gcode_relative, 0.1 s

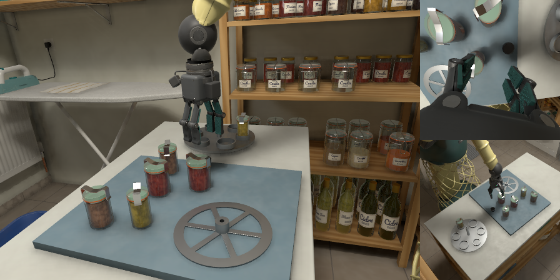R 683 -220 151, 1 -1 -100, -65 -76 0, 70. Base. Camera 614 481 410, 7 -93 -37, -100 -6 -6

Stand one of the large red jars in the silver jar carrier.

G91 G1 X3.6 Y11.3 Z-2.3 A0.1 B-0.2 C2.2 S70.1
